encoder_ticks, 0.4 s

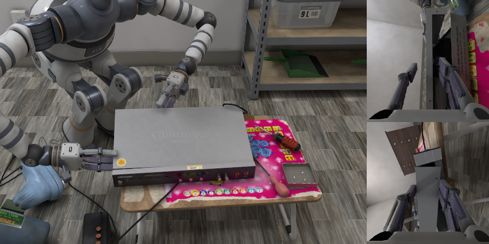R joints 140 69 23 105 63 -51 105, 477 -235 333, 62 77 -18, -31 3 -95, 52. L joints 92 57 98 123 -39 -1 10, 453 3 394, 34 -92 -20, -20 14 -97, 50. Torso joints 15. Camera 1240 -698 1133, -55 57 -61, 72 70 0
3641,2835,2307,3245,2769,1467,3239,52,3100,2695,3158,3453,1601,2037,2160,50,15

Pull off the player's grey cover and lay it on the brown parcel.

3645,2832,2304,3244,2768,1466,3258,42,3189,2566,3061,3379,1621,2113,2167,50,15
